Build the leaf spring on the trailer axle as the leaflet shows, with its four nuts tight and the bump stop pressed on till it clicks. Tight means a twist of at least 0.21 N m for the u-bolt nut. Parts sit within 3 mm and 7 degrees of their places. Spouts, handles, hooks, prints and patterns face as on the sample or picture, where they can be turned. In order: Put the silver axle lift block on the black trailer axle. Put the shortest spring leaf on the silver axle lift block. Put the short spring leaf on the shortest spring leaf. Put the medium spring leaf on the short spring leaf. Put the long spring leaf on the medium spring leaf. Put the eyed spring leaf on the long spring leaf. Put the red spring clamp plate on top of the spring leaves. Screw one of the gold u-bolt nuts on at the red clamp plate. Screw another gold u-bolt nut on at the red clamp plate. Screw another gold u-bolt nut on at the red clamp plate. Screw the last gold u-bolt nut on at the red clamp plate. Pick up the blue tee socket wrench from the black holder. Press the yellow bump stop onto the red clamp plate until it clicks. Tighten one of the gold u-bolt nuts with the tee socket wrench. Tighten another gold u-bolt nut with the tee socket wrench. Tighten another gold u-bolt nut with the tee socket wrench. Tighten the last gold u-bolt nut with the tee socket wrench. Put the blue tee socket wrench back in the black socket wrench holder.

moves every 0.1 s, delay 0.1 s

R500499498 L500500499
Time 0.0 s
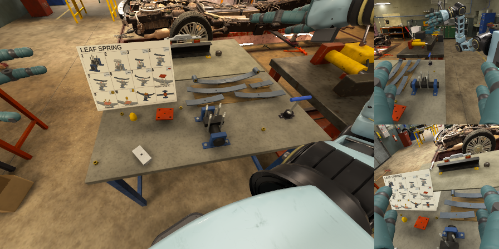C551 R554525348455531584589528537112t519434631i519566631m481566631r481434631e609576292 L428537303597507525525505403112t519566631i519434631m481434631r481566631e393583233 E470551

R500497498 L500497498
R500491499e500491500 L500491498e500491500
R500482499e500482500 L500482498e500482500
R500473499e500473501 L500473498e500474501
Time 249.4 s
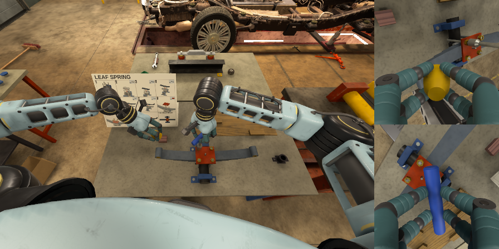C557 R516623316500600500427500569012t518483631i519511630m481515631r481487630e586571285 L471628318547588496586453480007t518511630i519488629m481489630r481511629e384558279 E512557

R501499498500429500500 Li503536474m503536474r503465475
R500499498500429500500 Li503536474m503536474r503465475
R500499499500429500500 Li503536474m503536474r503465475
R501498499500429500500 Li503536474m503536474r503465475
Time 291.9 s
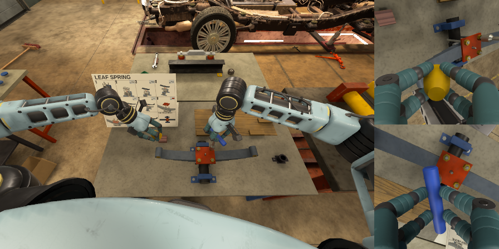C557 R531623316500600500415500448011t517483631i519510630m481515631r481488629e598567279 L470628318547588496586453480007t518511630i519489629m481489630r481511629e384558279 E512557

R501499499500429500500i503467479m502457463r503533479 Li503536474m503536474r503465475
R501498499500429499500i503467479m503457463r503533479 Li503536474m503536474r503465475
R501498499500429500500i503467479m503457463r503533479 Li503536474m503536474r503465475
R500498498500429500500i503467479m503457463r503533479 Li503536474m503536474r503465475
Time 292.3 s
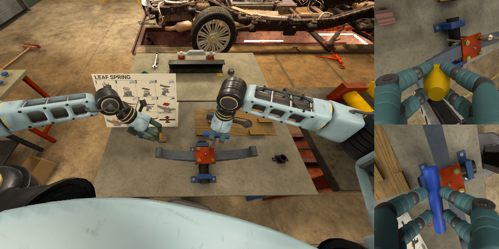C557 R531623316500600500481500402011t517483631i519510630m481515631r481488629e599564280 L470628318547588496586453480007t518511630i519489629m481489630r481511629e384558279 E512557

R501499498500439500500i503467479m503457464r503533480 Li503536474m503536474r503465475
R501499498500461500500i503467479m503457464r503533480 Li503536474m503536474r503465475
R501499498500481500500i503467479m503457463r503533479 Li503536474m503536474r503465475
Ri503467479m503457463r503533479 Li503536474m503536474r503465475
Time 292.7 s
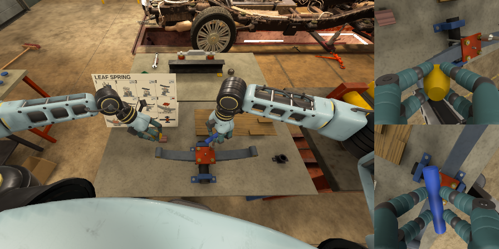C557 R531623316500600500549500413011t517483631i519510630m481515631r481488629e599562280 L470628318547588496586453480007t518511630i519489629m481489630r481511629e384558279 E512557

Ri503467479m503457463r503533479 Li503536474m503536474r503465475
Ri503467479m503457463r503533479 Li503536474m503536474r503465475
Ri503467479m503457463r503533479 Li503536474m503536474r503465475
R499500499500503500500i503467479m503457463r503533479 Li503536474m503536474r503465475
R498501499500507500500i503467479m503457463r503533479 Lt499476487i503536474m503536474r503465475
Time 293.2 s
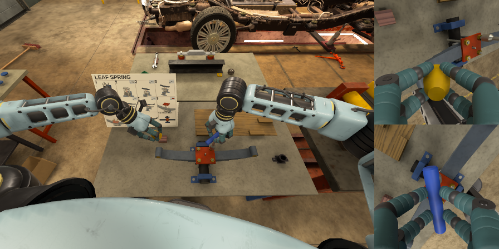C557 R531623316500600500554500416011t517483631i519510630m481515631r481488629e599562280 L470628318547588496586453480007t518511630i519489629m481489630r481511629e384558279 E512557

R497501499i503467479m503457463r503533479 Li503536474m503536474r503465475
R499501498501504500500i503467479m503457463r503533479 Li503536474m503536474r503465475
R500503498i503467479m503457463r503533479 Li503536474m503536475r503465475
R501506498500503500500i503467479m503457463r503533479 Li503536474m503536475r503465475
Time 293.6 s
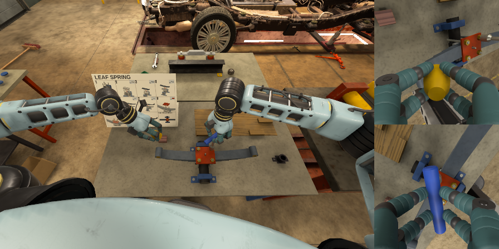C557 R530624316500600500549500413011t517483631i519510630m481515631r481488629e598563280 L470628318547588496586453480006t519511630i519488629m481489630r481511629e384558279 E512557

R501506498500521500500i503467479m503457463r503533479e499503500 Li503536474m503536475r503465475
R501503498500543500500i503467479m503457463r503533479e499503500 Li503536474m503536475r503465475
R501500498501560500500i503467479m503457463r503533479 Li503536474m503536475r503465475
R501499498501567500500i503467479m503457463r503533479 Li503536474m503536475r503465475
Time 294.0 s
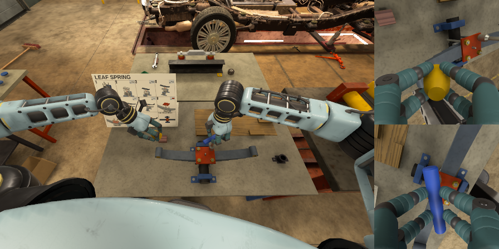C557 R530626316500600500530500405011t517483631i519510630m481515631r481488629e598564280 L470628318547588496586453480006t519511630i519488629m481489630r481511629e384558279 E512557

R501499498501570501500i503467479m503457464r503532480 Lt498477487i503536474m503536475r503465475
R501499498500571501500i503467479m503457463r503533479 Li503536474m503536475r503465475
R501499499500571501500i503467479m503457463r503533479e499506499 Li503536474m503536475r503465475
R501499499500571500500i503467479m503457463r503533479 Li503536474m503536475r503465475
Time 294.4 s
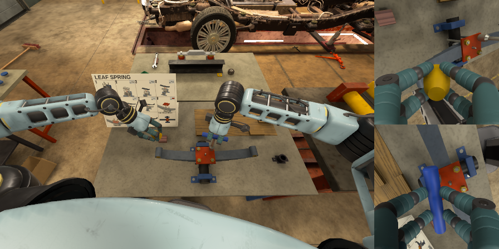C557 R530626316500600501453501412011t517483631i519510630m481515631r481488629e598567279 L470628318547588496586453480006t519511630i519488629m481489630r481511629e384558279 E512557

R501499499500571500500i503467479m503457464r503532480 Li503536474m503536475r503465475
R500499499500571500500i503467479m503457464r503532480 Li503536474m503536475r503465475
R500499499500571501500i503467479m503457463r503533479 Li503536474m503536475r503465475
R500499499500571501500i503467479m503457463r503533479 Li503536474m503536475r503465475
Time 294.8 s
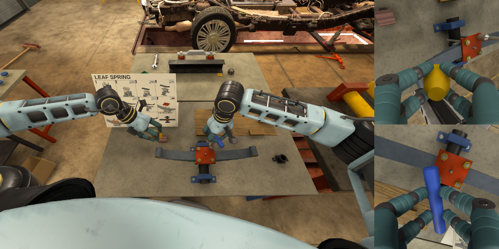C557 R530626316500600501403500475011t517483631i519510630m481515631r481488629e598569279 L470628318547588496586453480006t519511630i519488629m481489630r481511629e384558279 E512557

R501499499500571501500i503467479m503457463r503533479e498508498 Li503536474m503536475r503465475
R500499499500571501500i503467479m503457464r503532480 Li503536474m503536475r503465475
R501499499500571500500i503467479m503457463r503532480 Li503536474m503536475r503465475
R501499500500571500500i503467479m503457463r503532480 Li503536474m503536475r503465475
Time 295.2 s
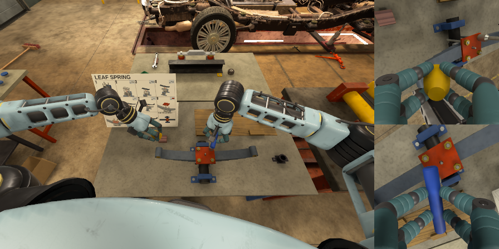C557 R530626316500600500416500555011t517483631i519510630m481515631r481488629e597573278 L470628318547588496586453480006t519511630i519488629m481489630r481511629e384558279 E512557

R501499500500571500500i503467479m503457463r503533479 Li503536474m503536475r503465475
R501499500501571501500i503467479m503457464r503533480e498510497 Li503536474m503536475r503465475
R501499499501571501500i503467479m503457464r503532480 Li503536474m503536475r503465475
R501499499501571501500i503467479m503457463r503532480 Li503536474m503536475r503465475
